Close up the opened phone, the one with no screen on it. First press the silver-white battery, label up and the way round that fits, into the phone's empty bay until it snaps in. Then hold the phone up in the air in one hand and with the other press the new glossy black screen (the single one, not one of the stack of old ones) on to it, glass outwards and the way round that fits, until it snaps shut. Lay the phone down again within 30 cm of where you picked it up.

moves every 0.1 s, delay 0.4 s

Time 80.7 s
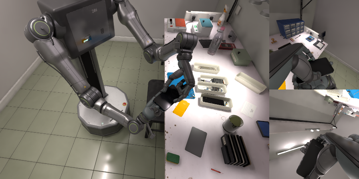C551 R538640351526404491572513568114t518475640i525638640m505638642r486637638l467627619e432681385 L540635352439570463434481573032t518478648i518410649m508446575r488449567l474450560e529650450

L500501501
L500501500
hold
L499501501
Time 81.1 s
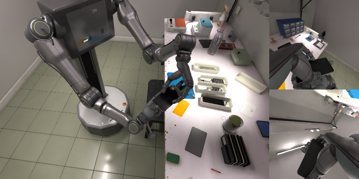C551 R538640351526404491572513568114t517475640i525638640m505638642r486637638l467627619e432681385 L540636352439570463434482573032t519478648i518410649m508446575r488449567l474450560e528651450

L498502501
L498503502
L498504502
L498505502
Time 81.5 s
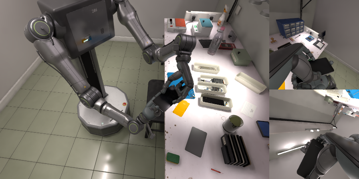C551 R538640351526404491572513568114t518475640i525638640m505637642r486637638l467627619e432681385 L540636352439570463434482573032t519478648i518411649m508446575r488449567l474450560e528651450

hold
hold
hold
L499501501500501500500
L499500501
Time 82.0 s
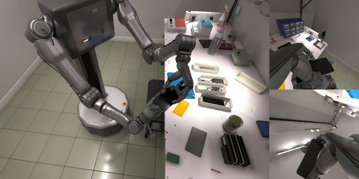C551 R538640351526404491572513568114t518475640i525638640m505637642r486637638l467627619e432681385 L540636352439570463434482573032t520478648i519411649m508446575r488449567l474450560e528651450

Rt500538508m499488502 L499501501500502500500
L498503501
hold
hold
hold
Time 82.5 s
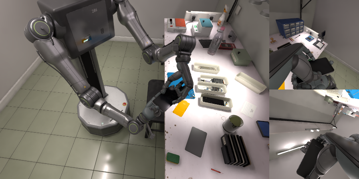C551 R538640351526404491572513568114t518475640i525638640m505637642r486637638l467627619e432681385 L540636352439570463435482574032t520478648i518411649m508446575r488449567l474450560e528651450

L498502502
L498501502t499485497i501515497m500501503r500501502l501501502
L498500503t498495499i500505499m500502508r500501505l501502504
L498498503t498502500i500497500m500500509r500501507l501503508
L498495503t497504500i499496500m500500507r500501505l500502505
L499492502i499496500m500500507l500501503
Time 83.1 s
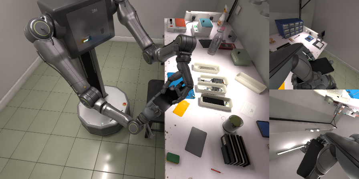C551 R538640351526404491572513568114t518475640i525638640m505637642r486637638l467627619e432681385 L540636352439570463435482574032t520478648i518411649m508447576r488450568l474451561e528651450

L500488501t497505500r500500502l501500502
L501486500t499502500i500497500r500500502l501500502
Rt499538509m501488503r500492503 L501487500i500499500r500500502l501500502
Lt500499500i500501500r500500502l500500502
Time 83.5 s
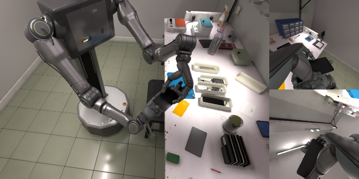C551 R538639351526404491572513568114t518475640i525638640m504637642r486637638l467627619e432681385 L539635352439570464435482574035t518481648i518408649m508448585r488451574l474454567e529651450

hold
Lt500499500r500501502
Lt500498500i500501500
Lt500495500i500505500
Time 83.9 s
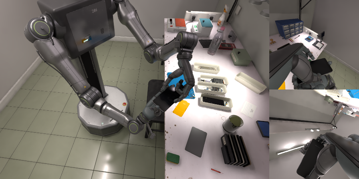C551 R538639351526404491572513568114t518475640i525638640m505637642r485637638l467627619e432681385 L540632352439570464436482574038t517483648i518406649m508448589r488451576l475454570e530648449

hold
Lt500495500i500505500
Lt500496500i500505500
Lt501500500i500501500
Lt501495499i501506499m500500499r500500499
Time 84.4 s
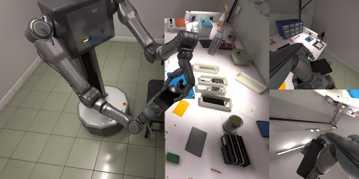C551 R538640351526404491572513568114t518475640i525638640m505637642r485637638l467627619e432681385 L540632352439570464436482574030t517478648i518411649m508448589r488452578l474454570e530648449

Lt500499500i500501500m499500500r500500501
Lt500496499i500504499r500501500
Lt501490498i501510498m500500497r500500498l501499498
Lt500498500i500501500m500501500r500500499l501500500
Ri500477507r502493502 Lt500493499i500506499m500500498r500499498l501500499
Lt499506501i499494501m500500502r500500502l500500502
hold
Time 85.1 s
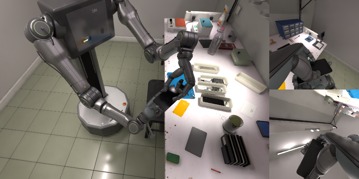C551 R538640351526404491572513568114t518475640i525638640m505637642r485637638l467627619e432681385 L540632352439570464436482574022t518473648i518417648m507448588r488452578l474454570e530648449

hold
Li500498501
hold
hold
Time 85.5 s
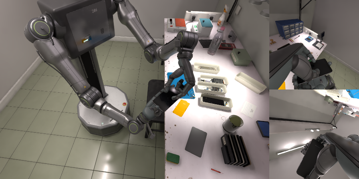C551 R538640351526404491572513568114t518475640i526638641m505637642r486637638l467627619e432681385 L540632352439570464436482574017t518469647i518419648m507448587r488452578l475453570e530648449

L498502502
L497505502
L497508503
L496509502
R499496501 L497508502
R500494501 L497507502
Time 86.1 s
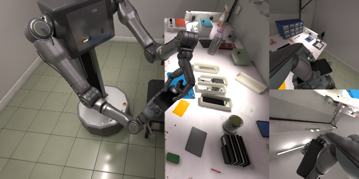C551 R538640351526404491572513568114t518475640i526638641m505637642r486637638l467627619e432681385 L540632352439570464436482574024t518473648i518415649m507448588r488452579l475453571e530648450

R500492501 L497507502
R501489501 L497508502i499500500
R501486501 L497510502
R502484501 L496512502
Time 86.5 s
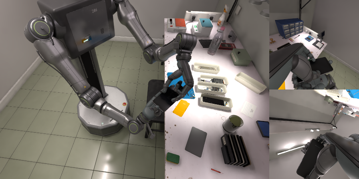C551 R538640351526404491572513568114t518475640i526638641m505637642r486637638l467627619e432681385 L539635352439570464435482574024t518473648i518415649m507448588r488452579l475453571e529650450

R502482501500500499500t501535508i499475508m500486503r499494502 L496514502
R503479501 L495516502t497500501
R503478501 L495517502i498502499
R503479501 L495516502t497495499i499507498m500500499r500500498l500500498
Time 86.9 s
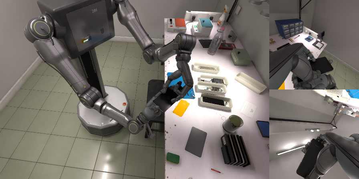C551 R538639351526404491572513568114t518475640i526638640m505637642r486637638l467627619e432681385 L539635352439570463435483575024t520473648i519415649m507448588r488452579l475453571e529651451

R503479501 Lt496489498i500513498m500500496r500500496l501500497
Lt496488497i501514497
Lt495484496i501519496m500500496r500500496l501499497
Lt494490498i500514497m500500496r500500497l501499497
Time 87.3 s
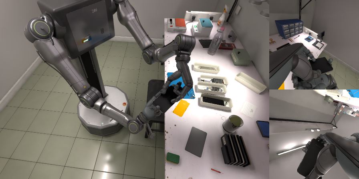C551 R539639350527404490572513568114t520476640i525639640m505637642r485637638l467627619e432681385 L539636352439570462435484575023t523472648i519415649m507448588r488452579l475453571e528652451

L495514503t493499500i499508499m500500496r500500497
Lt492506502i498502500m500500496r500500497l500500497
Lt492510503i498499501m500500496r500499497
R502484501 Lt492512503i498498501m500499497l500499498
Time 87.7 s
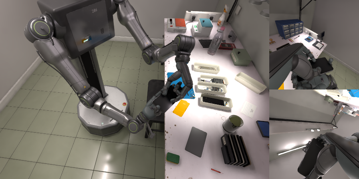C551 R539638351527404490572513568114t519476640i525640640m505637642r484637638l467627619e432681386 L539637352439570462435485575005t526458644i520422647m508448583r488452574l475452567e528653451

R502486501 L496512503t492513503i498497501m500499500r499498499
R501489501 L496511503i498496501m500500503r499499501l500500501
R501492501 L496509503t492514503i498495501m500501504r500500503l500501503
R500495501 L496507503m500501504
